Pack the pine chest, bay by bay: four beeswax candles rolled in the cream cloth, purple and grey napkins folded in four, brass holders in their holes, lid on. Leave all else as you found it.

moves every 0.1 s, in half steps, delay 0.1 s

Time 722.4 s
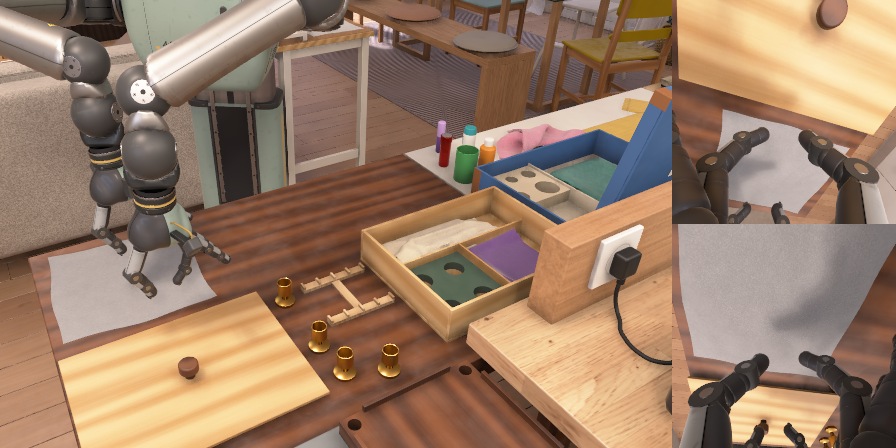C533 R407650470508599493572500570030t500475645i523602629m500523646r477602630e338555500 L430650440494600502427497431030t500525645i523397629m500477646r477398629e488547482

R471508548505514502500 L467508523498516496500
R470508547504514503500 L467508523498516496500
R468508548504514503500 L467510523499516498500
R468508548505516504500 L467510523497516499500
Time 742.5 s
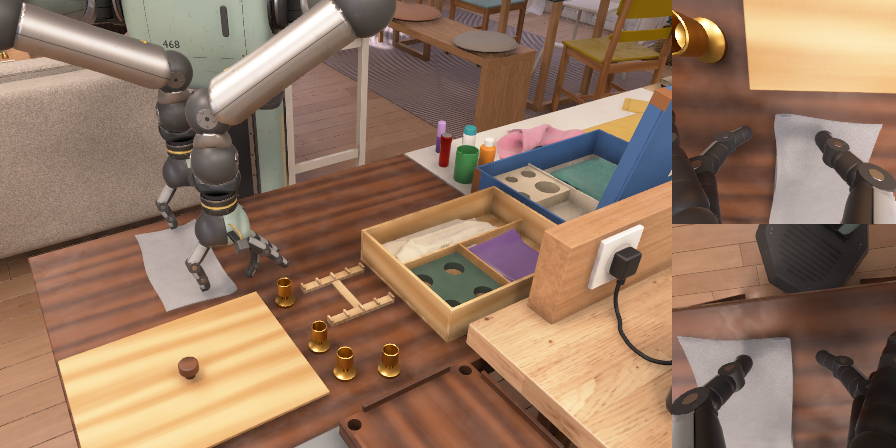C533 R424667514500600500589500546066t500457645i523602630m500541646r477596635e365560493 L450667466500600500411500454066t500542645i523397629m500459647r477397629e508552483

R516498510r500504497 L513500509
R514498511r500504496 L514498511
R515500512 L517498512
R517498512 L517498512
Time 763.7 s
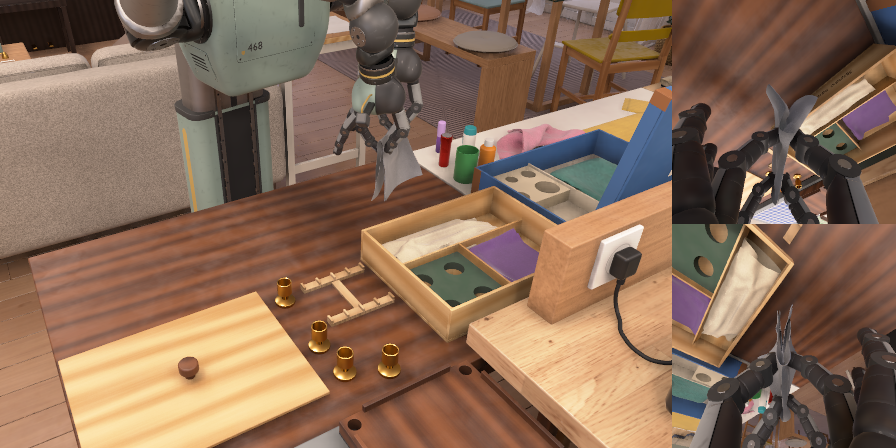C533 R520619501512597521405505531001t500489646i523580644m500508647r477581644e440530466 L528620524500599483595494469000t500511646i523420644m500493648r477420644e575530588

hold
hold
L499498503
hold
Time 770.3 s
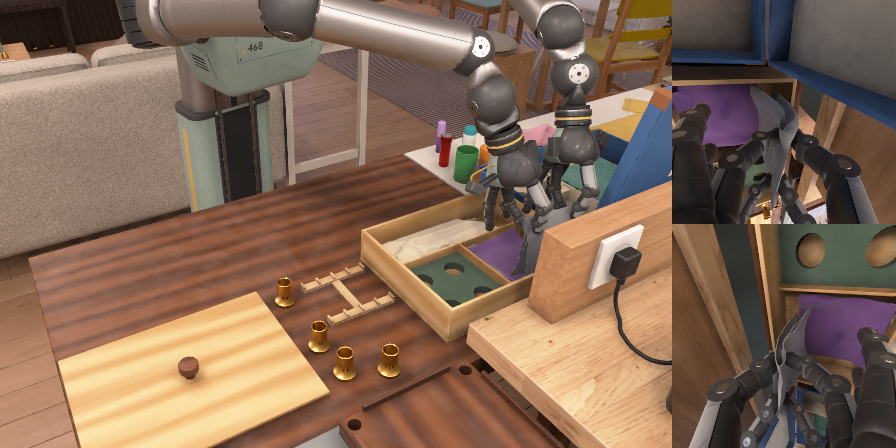C533 R582640465538591483452535580001t500489646i523580644m500507647r477581644e481554486 L602640476505593462548465419000t500511646i523420644m500493648r477420644e578552574

hold
L496498502498500501500
hold
hold
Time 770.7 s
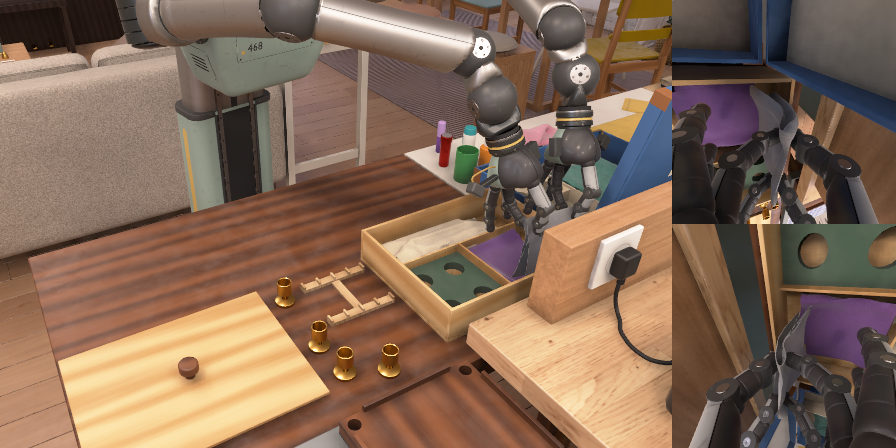C533 R582640464538591483452535580001t500489646i523580644m500507647r477581644e481555487 L602640476504592462548465420000t500511646i523420644m500493648r477420644e578552574

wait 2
L497496499
R496496500
L496496500
hold
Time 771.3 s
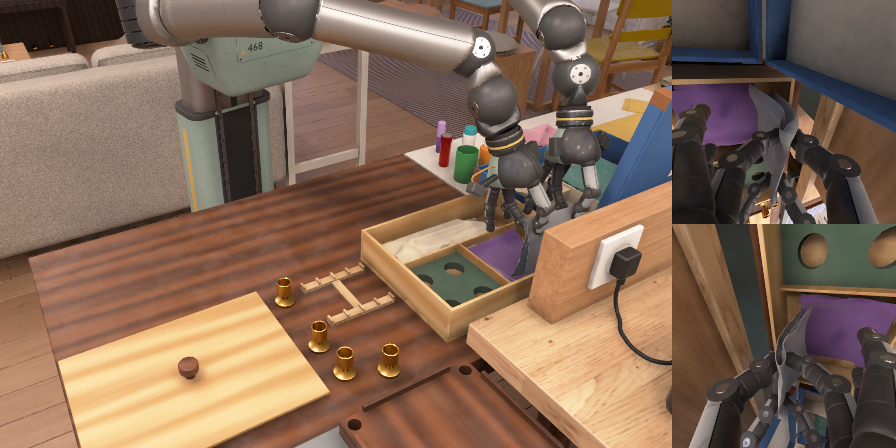C533 R582640464538591483452535580001t500489646i523580644m500507647r477581644e481554487 L602639476504592462548464420000t500511646i523420644m500493648r477420644e578552574

hold
hold
hold
hold
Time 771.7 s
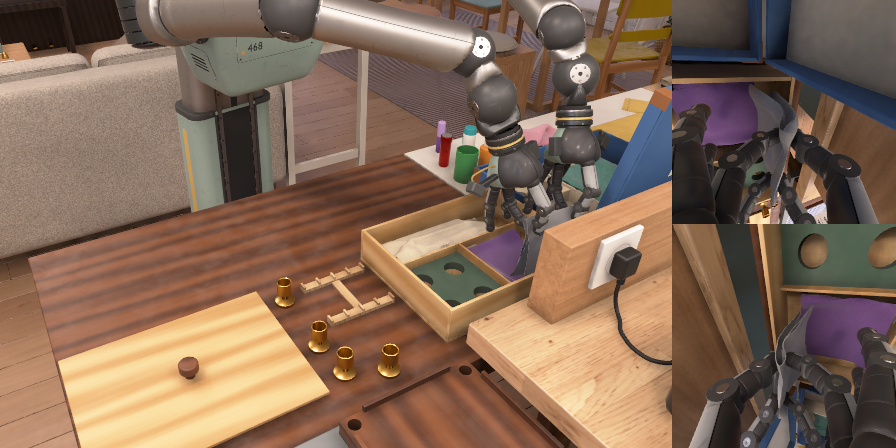C533 R582640464538591483452535580001t500489646i523580644m500507647r477581644e481554487 L602639476504592462548464420000t500511646i523420644m500493648r477420644e578552574

hold
R497498499498500501500 L498498501
L499500498
R501500497498502501500 L503502496498500501500
R504500494496502502500 L504502494496502502500
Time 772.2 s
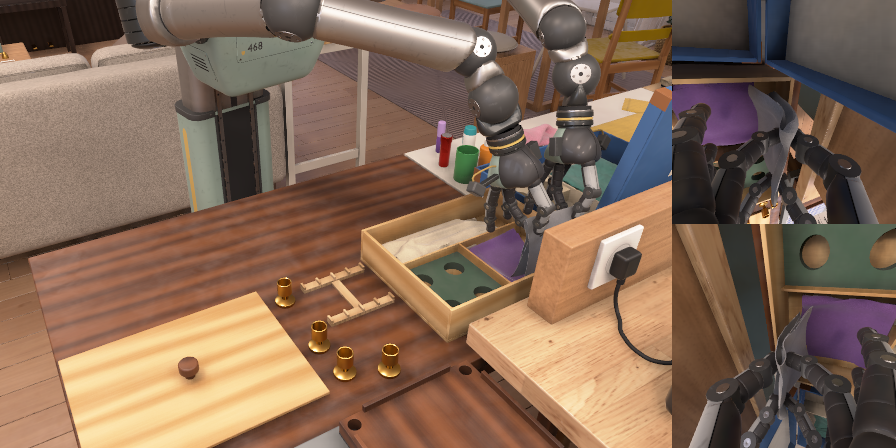C533 R582639464538591482452536580001t500489646i523580644m500507647r477581644e482555487 L602639475504592462548464420000t500511646i523420644m500493648r477420644e578552574

R504500491496502505500 L506502490495502503500
R506500490496502505500 L508504489496502505500
R506502490496502505500 L508506489496502505500
R504502491496502505500 L506506490497502504500
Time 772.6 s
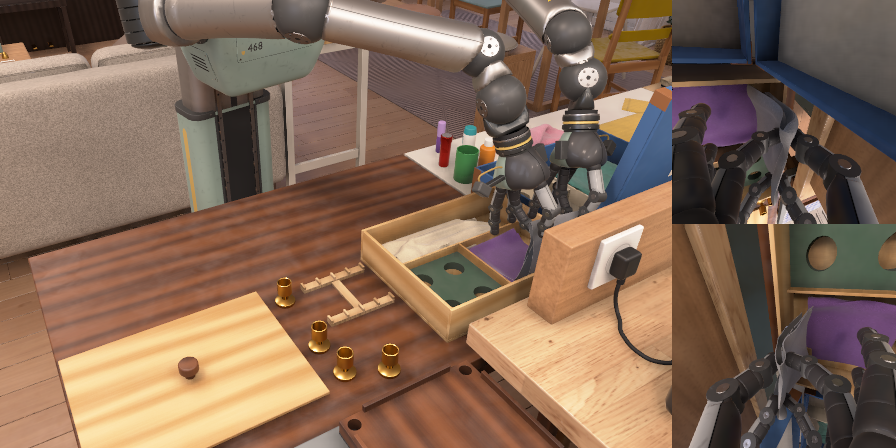C533 R584640462535591480452536580001t500489646i523580644m500507647r477581644e486557492 L604641473501591459548463420000t500511646i523420644m500493648r477420644e578555573

R502504495497502504500 L504508494498502505500
R499506498500502504500 L501510497500502504500
R495508503503502505500 L498514501503502505500
R493508508503502505500 L496512506503500505500
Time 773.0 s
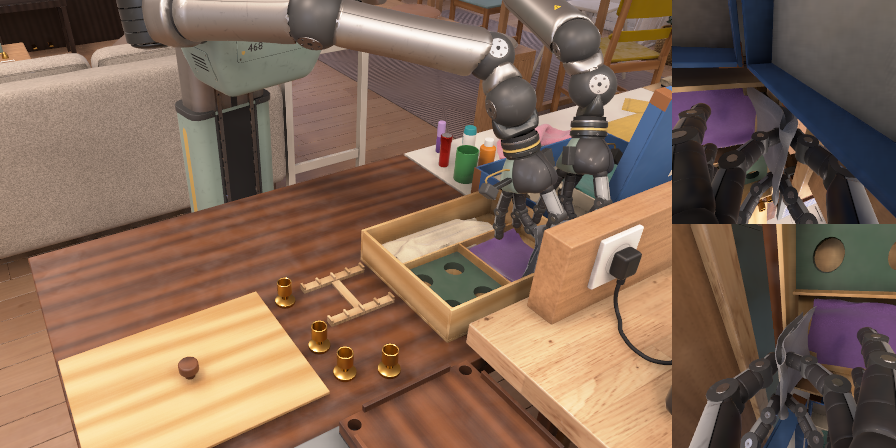C533 R585642460531592478452536580001t500489646i523580644m500507647r477581644e490562499 L606643472497591458548464420000t500511646i523420644m500493648r477420644e577557571

R489510510505502504500 L494510510505500504500
R489508514505500504500e507512514 L491508513506500504500
R485504514505500504500e503502505 L489506514506500504500
R483502515506500504500e502506504 L488504515506500504500
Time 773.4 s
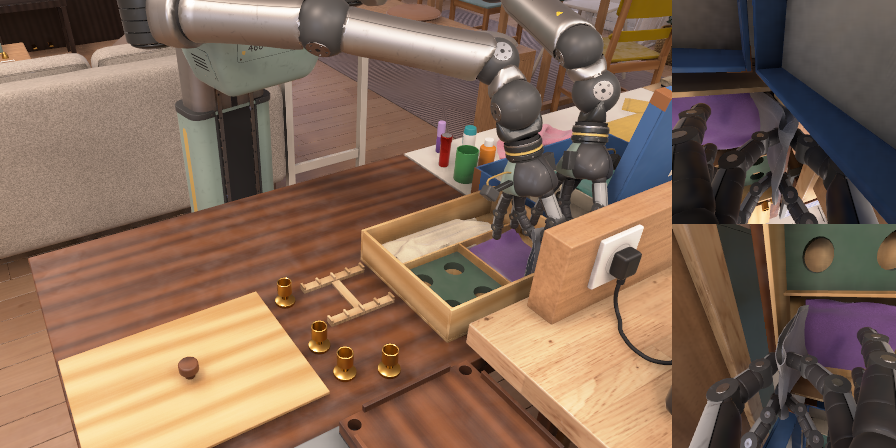C533 R585644462528594481451531581001t500489646i523580644m500507647r477581644e493565504 L605646473493592461549469419000t500511646i523420644m500493648r477420644e576559569

R484502517508500503500 L487502518507500505500
R482502518509500504500 L487500518507500505500
R482500518507500505500 L487500518508500503500
R484502517506500504500 L487502518508500503500
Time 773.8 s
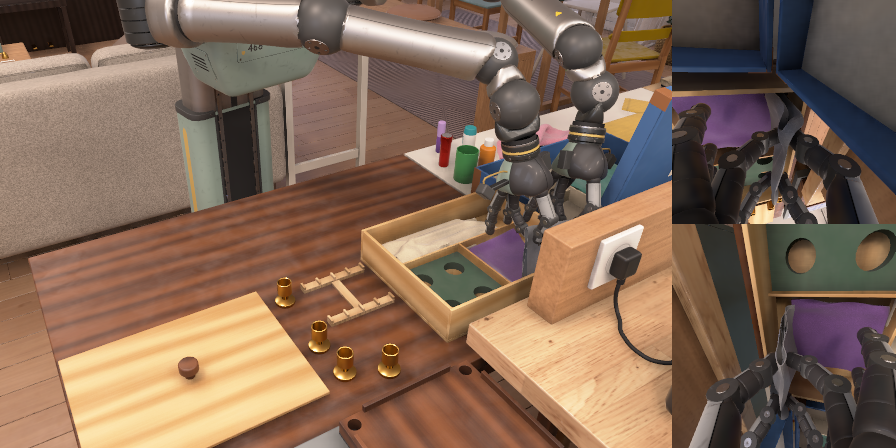C533 R583645466525596486450525583001t500489646i523580644m500507647r477581644e493565504 L603647477490593466550475417000t500511646i523420644m500493648r477420644e576558569

R484502517508500503500 L487502518509500504500
R481504516509500504500 L487502518509500504500
R481504516509500504500 L486502516508500503500
R484504517508500503500 L488504517508500503500
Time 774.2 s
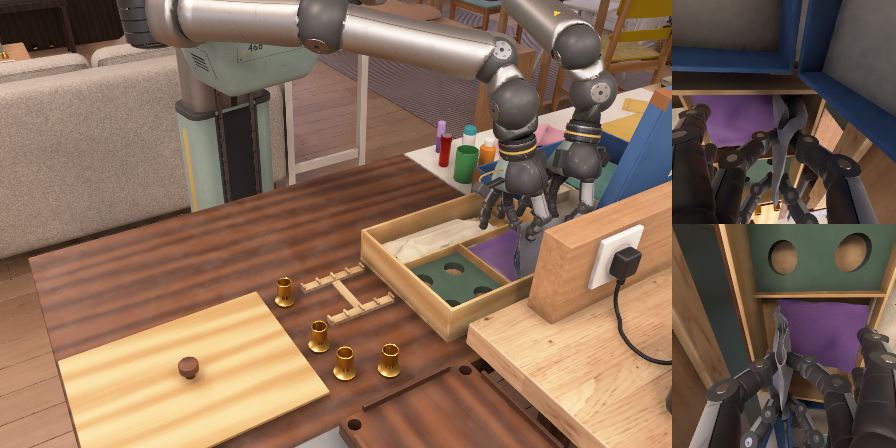C533 R581646469522597492449519584001t500489646i523580644m500507647r477581644e492565504 L601648481487595472551482416000t500511646i523420644m500493648r477420644e576558568

R484504517508500503500 L488504517508500503500
R483504515508500503500 L486504516508500503500
R484504513506500504500 L488502513506500504500
R487502509505500502500 L490500512506500504500
